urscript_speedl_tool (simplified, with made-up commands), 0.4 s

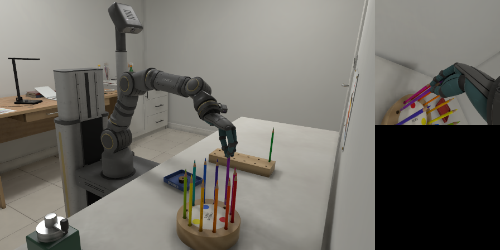R 115 267 660, 13 95 -28, 40 -31 -86, 0, tips 13 35 104, 20 45 105, 5 49 105. Base. Camera 1252, 1 28 96, 100 -3 0

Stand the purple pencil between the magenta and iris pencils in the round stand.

speedl(in_tool([0.001, -0.002, 0.005, 0.00, 0.00, 0.00]), a=5)
rq_move(255)
set_thumb([0.000, 0.000, 0.000])
set_index([0.000, 0.000, 0.000])
set_middle([0.000, 0.000, 0.000])
set_base([0.000, 0.000, 0.000])
